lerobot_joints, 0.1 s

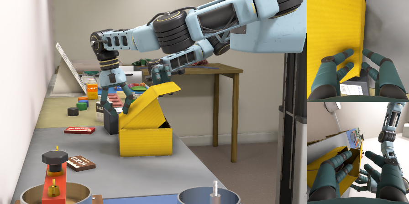R joints -9 61 -22 110 141 -64 -94, 325 -133 182, -6 99 -12, 18 13 98, 29, tips 19 -21 131, 19 24 131, -19 23 131, -19 -21 131. L joints 69 -3 -80 55 76 -92 -121, 476 -44 112, -19 -1 -98, 98 4 -19, 18, tips 19 17 131, 19 -17 131, -19 -17 131, -19 17 131. Torso joints 764. Base. Camera 450 1366 385, -6 -98 -17, -100 6 0
{"right_j1.pos": -8.8, "right_j2.pos": 61.3, "right_j3.pos": -21.9, "right_j4.pos": 110.1, "right_j5.pos": 141.1, "right_j6.pos": -63.5, "right_j7.pos": -93.8, "right_grip.pos": 26, "right_thumb_x.pos": 18.9, "right_thumb_y.pos": -21.4, "right_thumb_z.pos": 131.2, "right_index_x.pos": 18.6, "right_index_y.pos": 23.8, "right_index_z.pos": 130.8, "right_middle_x.pos": -18.6, "right_middle_y.pos": 22.6, "right_middle_z.pos": 131.4, "right_ring_x.pos": -18.6, "right_ring_y.pos": -21.3, "right_ring_z.pos": 131.0, "left_j1.pos": 69.0, "left_j2.pos": -2.7, "left_j3.pos": -80.0, "left_j4.pos": 54.5, "left_j5.pos": 75.9, "left_j6.pos": -92.1, "left_j7.pos": -121.4, "left_grip.pos": 16, "left_thumb_x.pos": 18.5, "left_thumb_y.pos": 17.3, "left_thumb_z.pos": 131.3, "left_index_x.pos": 18.6, "left_index_y.pos": -17.3, "left_index_z.pos": 130.9, "left_middle_x.pos": -18.6, "left_middle_y.pos": -17.4, "left_middle_z.pos": 130.7, "left_ring_x.pos": -18.6, "left_ring_y.pos": 16.8, "left_ring_z.pos": 131.1, "t1.pos": 764.3, "forward.pos": 0.0, "left.pos": 0.0, "turn_left.pos": 0.0}

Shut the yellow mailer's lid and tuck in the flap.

{"right_j1.pos": -22.6, "right_j2.pos": 68.0, "right_j3.pos": -12.1, "right_j4.pos": 115.4, "right_j5.pos": 147.0, "right_j6.pos": -63.1, "right_j7.pos": -97.9, "right_grip.pos": 20, "right_thumb_x.pos": 18.9, "right_thumb_y.pos": -16.9, "right_thumb_z.pos": 131.2, "right_index_x.pos": 18.6, "right_index_y.pos": 20.4, "right_index_z.pos": 130.8, "right_middle_x.pos": -18.6, "right_middle_y.pos": 17.6, "right_middle_z.pos": 131.4, "right_ring_x.pos": -18.6, "right_ring_y.pos": -17.3, "right_ring_z.pos": 131.0, "left_j1.pos": 69.0, "left_j2.pos": -2.6, "left_j3.pos": -80.0, "left_j4.pos": 54.8, "left_j5.pos": 75.9, "left_j6.pos": -92.2, "left_j7.pos": -121.2, "left_grip.pos": 17, "left_thumb_x.pos": 18.5, "left_thumb_y.pos": 17.3, "left_thumb_z.pos": 131.3, "left_index_x.pos": 18.6, "left_index_y.pos": -17.4, "left_index_z.pos": 131.5, "left_middle_x.pos": -18.6, "left_middle_y.pos": -17.5, "left_middle_z.pos": 130.6, "left_ring_x.pos": -18.6, "left_ring_y.pos": 16.7, "left_ring_z.pos": 131.4, "t1.pos": 764.1, "forward.pos": -0.1, "left.pos": 0.1, "turn_left.pos": 0.0}
